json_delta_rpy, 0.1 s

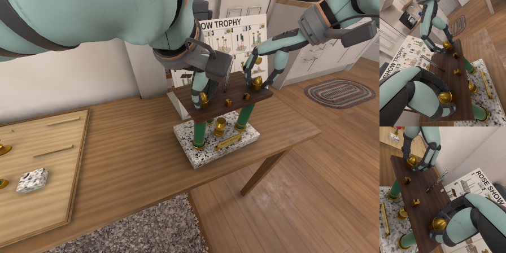R 622 -162 193, -3 4 -100, 55 83 2, 18, tips 12 22 104, 19 53 105, 6 52 105. L 554 -28 193, 2 -1 -100, -83 55 -2, 18, tips 13 -23 104, 20 -53 105, 6 -54 105. Base. Head 0 21. Camera 318 -1 369, 68 0 -74, 0 -100 0

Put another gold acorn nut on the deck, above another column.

{"right": {"position": {"x": -0.5, "y": 0.3, "z": 0.5}, "rotation": {"roll": -0.8, "pitch": -0.4, "yaw": -2.0}, "grip": 0.03}, "left": {"rotation": {"roll": 0.3, "pitch": 0.2, "yaw": -2.0}, "grip": 0.04}}
